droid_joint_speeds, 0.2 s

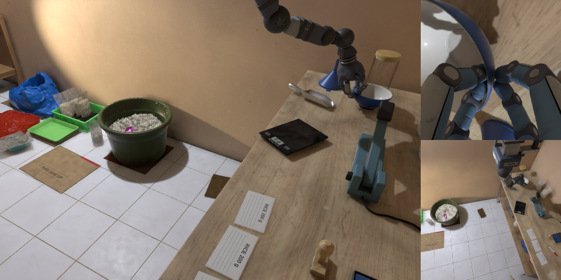R joints -32 26 59 0 -58 -135, 469 294 857, 38 24 -89, -91 26 -32, 8, tips 0 -11 147, 12 4 145, 2 13 145, -11 -2 145. Torso joints 504. Base. Camera 463 -1017 1410, -36 74 -57, 88 46 4

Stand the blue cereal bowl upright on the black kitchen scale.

[0.00, 0.00, -0.02, 0.00, 0.02, 0.00, 1.00, 0.000, 0.013, -0.008, -0.004, -0.005, 0.000, -0.005, -0.014, -0.008, 0.013, -0.001, -0.005, 0.095, 0.000, 0.000, 0.00]
